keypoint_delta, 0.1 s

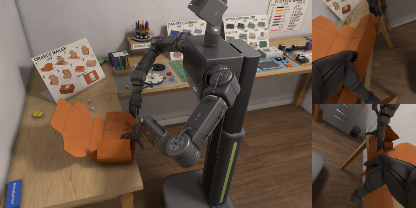R -94 877 1169, 0 100 1, -15 1 -99, 81, tips 12 -9 104, 17 87 105, 4 90 105, -10 90 102, -23 87 86. L -103 905 931, 8 99 -7, 81 -11 -57, 81, tips 12 21 97, 17 -101 97, 3 -102 98, -10 -101 96, -23 -97 78. Base. Camera 1769, 0 57 82, 100 -1 0

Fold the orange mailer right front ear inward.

R469493483496499501504499500t500499500i500502500m500500500r500501500l500501499 L499509501507494496509502497t500500500m503511504r500501500l500500499 B500500500
